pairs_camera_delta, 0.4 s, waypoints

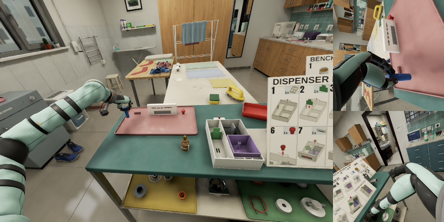R 511 147 -58, 3 -20 98, 100 -8 -5, 81, tips 13 -10 103, 18 89 104, 3 90 105. L -216 -11 659, -16 52 84, -84 37 -39, 10, tips 13 -27 104, 20 -48 105, 5 -52 105. Base. Head 25 21. Camera 436, -10 -83 -55

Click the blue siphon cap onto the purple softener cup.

R: position x=+1 y=+0 z=+0 rotation rx=+0.1 ry=+0.0 rz=+0.0 | L: position x=+130 y=+7 z=-71 rotation rx=-0.3 ry=+4.4 rz=+2.4 grip=-10 thumb thumb_x=+0 thumb_y=-9 thumb_z=-3 index index_x=-1 index_y=+3 index_z=-1 middle middle_x=+0 middle_y=+5 middle_z=-2 | base forward=+0 left=+0 turn_left=+0.0 | head pan=-0.1 tilt=+0.0
